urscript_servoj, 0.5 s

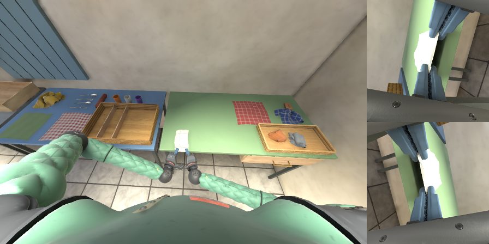R joints 5 34 -68 110 -61 -52 6, 518 -24 821, 93 24 -27, 28 -1 96, 2. L joints 49 35 -122 111 -49 -77 31, 521 46 822, 91 -32 -27, -28 1 -96, 3. Torso joints 916. Base. Head 0 52. Camera 133 0 1668, 61 0 -79, 0 -100 0
servoj([0.0863, 0.5950, -1.1803, 1.9140, -1.0719, -0.9112, 0.0972]) # right
rq_move(250) # right
servoj([0.8520, 0.6115, -2.1239, 1.9320, -0.8538, -1.3511, 0.5447]) # left
rq_move(249) # left
set_torso([0.916])
set_base([0.000, 0.000, 0.0000])
set_head([0.0009, 0.9085])

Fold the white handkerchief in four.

servoj([0.1650, 0.6245, -1.1785, 2.0201, -0.6222, -0.9684, -0.1154]) # right
rq_move(254) # right
servoj([0.9318, 0.6533, -2.0846, 2.0326, -0.5491, -1.2154, 0.4804]) # left
rq_move(255) # left
set_head([0.0029, 0.9083])
